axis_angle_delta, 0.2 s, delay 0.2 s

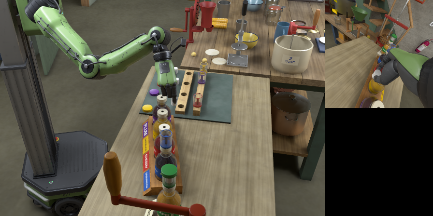R 529 -590 223, 17 -2 -98, -15 -99 0, 8, tips 15 30 124, 16 63 125, 7 45 63, -10 43 56. Base. Camera 306 -1609 941, 14 79 -59, 98 -18 -1

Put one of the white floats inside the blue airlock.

position: -3.4 -9.6 3.2; rotation: -0.01 0.00 -1.00 5.4; gripper: 0.0; thumb: 0.2 1.3 -0.3; index: 0.1 -1.1 -0.4; middle: 0.0 0.1 -0.1; ring: 0.0 0.1 0.0
